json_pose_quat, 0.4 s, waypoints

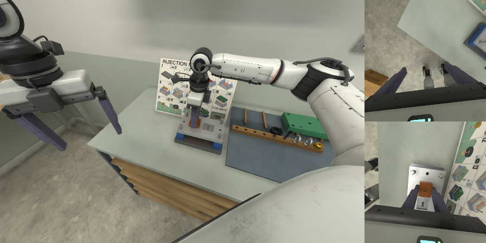R 482 -240 102, 1 0 -100, 75 -66 1, 41. L 436 115 223, 0 0 -100, 0 -100 0, 128. Base. Camera 146 -32 488, 65 -28 -70, -39 -92 0
{"right": {"position": [0.482, -0.240, 0.102], "rotation": [0.003, 0.912, 0.411, 0.004], "gripper": 0.041}, "left": {"position": [0.436, 0.115, 0.223], "rotation": [0.000, 1.000, 0.001, -0.001], "gripper": 0.128}, "base": [0.000, 0.000, 0.000]}

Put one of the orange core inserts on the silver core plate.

{"right": {"position": [0.482, -0.240, 0.104], "gripper": 0.054}}
